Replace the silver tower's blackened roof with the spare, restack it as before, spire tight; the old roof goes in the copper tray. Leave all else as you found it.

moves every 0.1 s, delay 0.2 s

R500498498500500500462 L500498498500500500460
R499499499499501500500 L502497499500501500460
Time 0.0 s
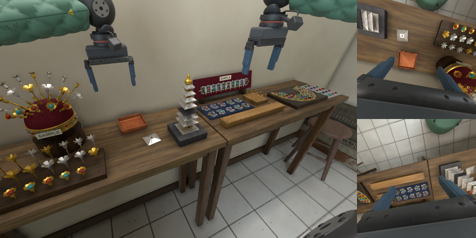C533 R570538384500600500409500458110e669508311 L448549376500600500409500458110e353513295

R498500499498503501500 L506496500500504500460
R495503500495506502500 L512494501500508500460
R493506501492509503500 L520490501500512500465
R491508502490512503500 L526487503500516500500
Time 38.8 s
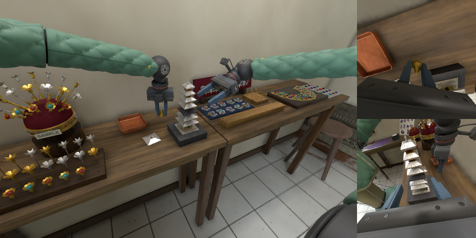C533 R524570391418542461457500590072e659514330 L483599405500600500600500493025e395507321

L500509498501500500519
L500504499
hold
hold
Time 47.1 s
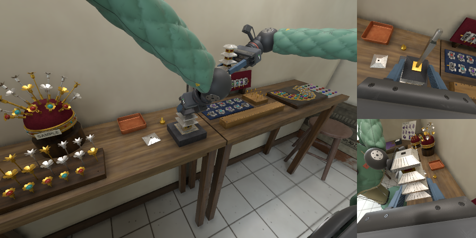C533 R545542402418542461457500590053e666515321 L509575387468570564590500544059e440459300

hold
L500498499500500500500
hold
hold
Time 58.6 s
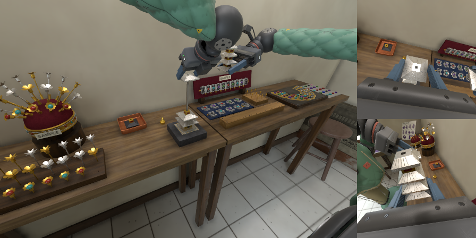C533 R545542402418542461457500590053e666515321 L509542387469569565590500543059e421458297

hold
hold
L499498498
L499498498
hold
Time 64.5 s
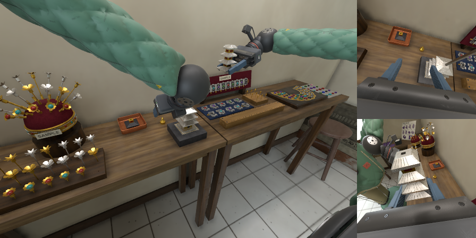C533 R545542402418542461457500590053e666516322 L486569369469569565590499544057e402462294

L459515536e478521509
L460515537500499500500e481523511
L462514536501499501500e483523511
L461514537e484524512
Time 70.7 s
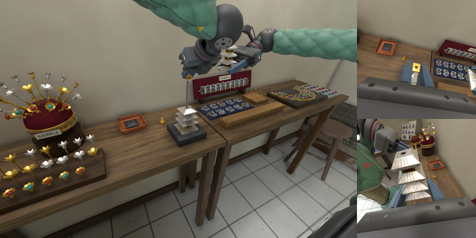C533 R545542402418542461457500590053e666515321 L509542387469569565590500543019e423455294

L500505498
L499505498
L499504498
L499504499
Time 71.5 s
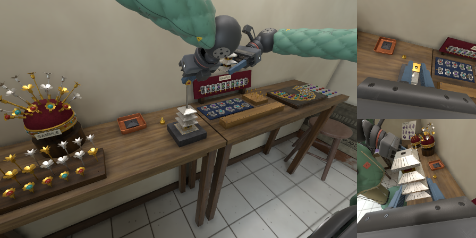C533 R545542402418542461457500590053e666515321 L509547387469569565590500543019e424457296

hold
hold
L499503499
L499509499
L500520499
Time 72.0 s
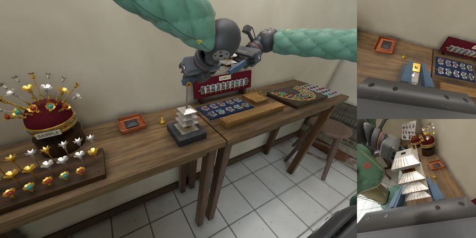C533 R545542402418542461457500590053e666515321 L509548387469570565590500543019e424458297

L500528499e511513515
L500533499e512515517
L500533499e510516517
L499530499e509517517
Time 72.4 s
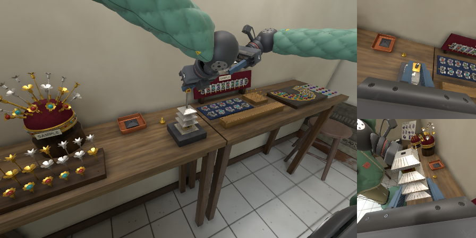C533 R545542402418542461457500590053e666515322 L509557387469569565590500543019e427461300

L499525499e509515515
L499517499
L500511499
hold
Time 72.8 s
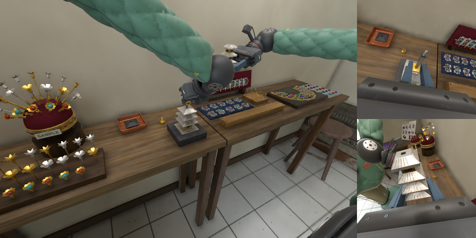C533 R545542402418542461457500590053e666515321 L509569387469569565590500543019e429465305

L500500499500500499514
hold
hold
hold
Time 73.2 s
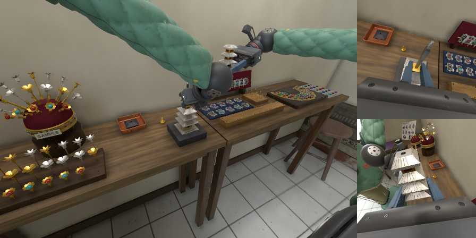C533 R545542402418542461457500590053e666515321 L509572387469570565590500543019e429465305

hold
L499498498
hold
hold
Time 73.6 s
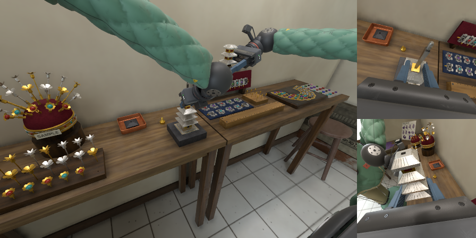C533 R545542402418542461457500590053e666515321 L509572387469570565590500543033e429466305

hold
L502496494
L505492487
L507485475
L503480467e502487488
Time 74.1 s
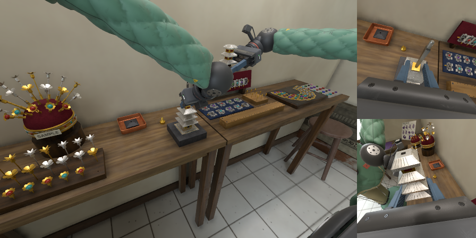C533 R545542402418542461457500590053e666515321 L510570384469570565590499543033e429465304

L484482465e488485484
L463489471e471489483
L449496477e460494484
L448499483499500500513
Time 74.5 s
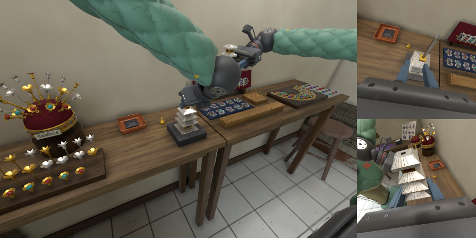C533 R545542402418542461457500590053e665515322 L504565372469569565590499543033e422458296

L458502494495503500500
L472507505491505499500
L483510514487508498500
R500498498 L490511518485509497500
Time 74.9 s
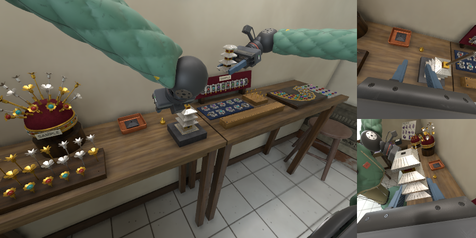C533 R545542402418542461457500590053e666516322 L488566369472574562592501540046e405459292

R496498496 L494512523483510496500e477531519
R491498494 L496513526484510496500
R484497491e491488507 L497514528484510497500
R476497487 L497514529484510497500
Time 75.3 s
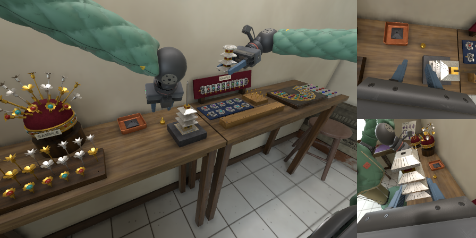C533 R544542401418542461457500590053e666515322 L485571379483587546596505526046e394469297

R468498483 L497514528484510497500
R462498479 L496514528484510496500
R459498478 L497514528484511496500
R459498479500500500500e481478514 L497513526485510497500
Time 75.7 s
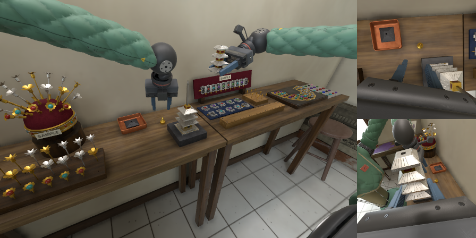C533 R532542395418542461457500590053e662509323 L484578391493596526599505511046e389485307

R458497478 L498512522484510497500
R460497479 L499511516485510497500
R466500482 L498520514490507498500
R473502486 L498528514496503499500
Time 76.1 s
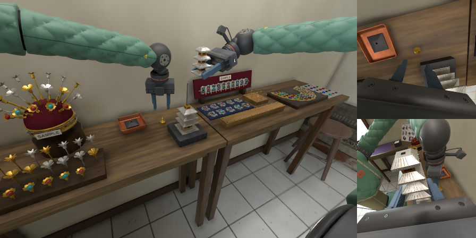C533 R515542387419543461457500590053e656500327 L483584400499600504600501496046e391501316

R484504491 L498526509
R493505494 L499518504
R499503497 L500507500
L500501498
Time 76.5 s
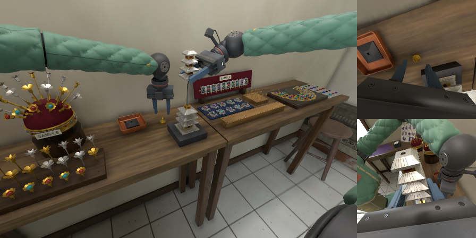C533 R507544383418542461457500590053e653498330 L483594405500600500600500493046e392509320

hold
L499499499
hold
hold
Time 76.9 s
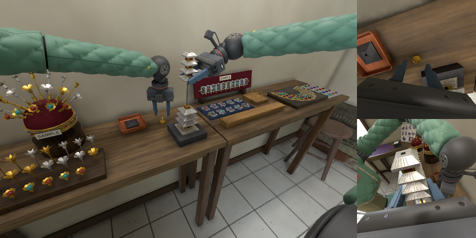C533 R507545383418542461457500590053e652499330 L483595405500600500600500493046e392509321

hold
R500500498
R499503498
R499505498
R500504499
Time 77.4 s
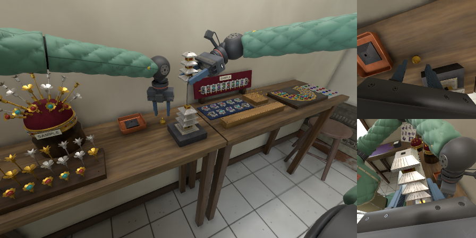C533 R507546383418542461457500590053e652499330 L483595405500600500600500493046e392509321

R500504499
R500504499
R500504498
R500504498e494499506
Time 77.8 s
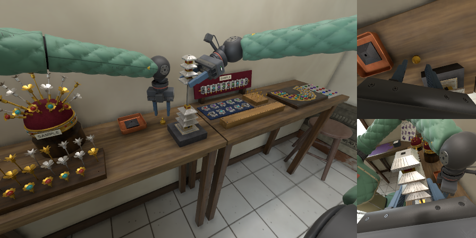C533 R507548383418542461457500590053e653500331 L483595405500600500600500493046e392509321

R500504498e494499506
R500504499e495501507
R500503499e496503507
Re495502507
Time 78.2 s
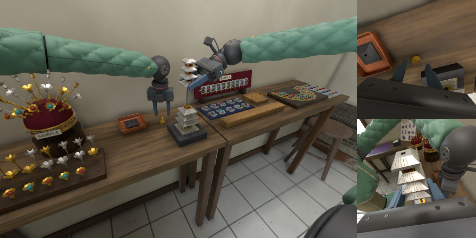C533 R507550383418542461457500590053e652499331 L483595405500600500600500493046e392509321

R500498498
hold
L499498498500499500500
R500502498 L499498499500485500500
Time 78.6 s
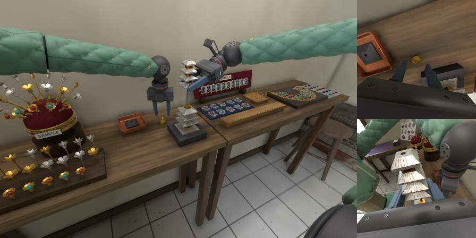C533 R507551383418542461457500590053e652500331 L483595405500600500600500493046e392509320

R500506498 L499498499500466500500e512492502
R500515499 L500498499500454500500
R500522499 L500498498500452500500
R500528499 L500498498500450500500
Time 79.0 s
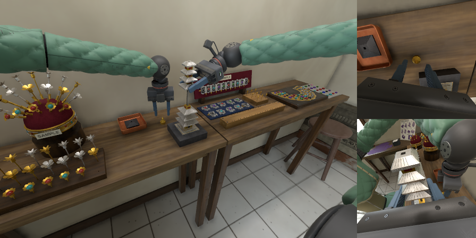C533 R507553383418542461457500590053e652501332 L483595405500600500597500523046e395504320

R500529499 L500499499500451500500
R500526498 L499498499500452500500e518487501
R500521498 L499498499500452500500
R500514498 L499497499500458500500
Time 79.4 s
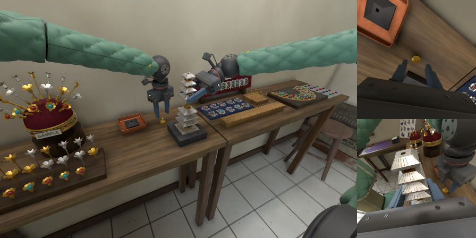C533 R507564383418542461457500590053e652505335 L483595405500600500565500576046e398499319

R500509499 L500499498500468500500
R500504499 L499502498500482500500
L500506498
L500511499
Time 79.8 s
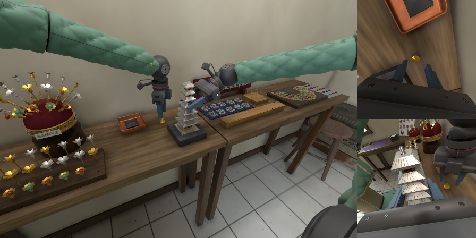C533 R507572383418542461457500590053e652508337 L483595405500600500510500600046e403492317

L500516499
L499517499
L500515498
L500512499
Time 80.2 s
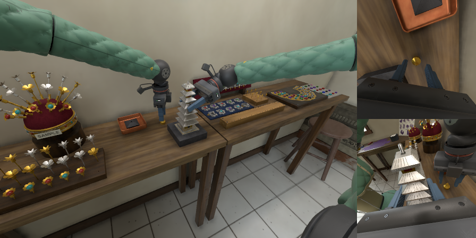C533 R507572383418542461457500590053e652508337 L483599405500600500507500600046e404494318

L500509499
L499505499
hold
hold
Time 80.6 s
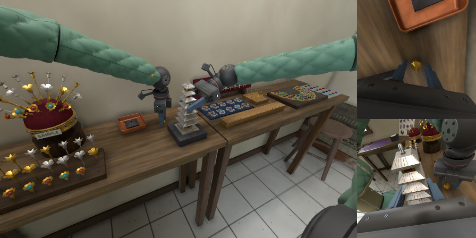C533 R507572383418542461457500590053e652508337 L483606405500600500507500600046e404497320

R500499498500500499519 L500498498500500500460
L500498499500500500460
L500498499500500500460
L500499499500500500472
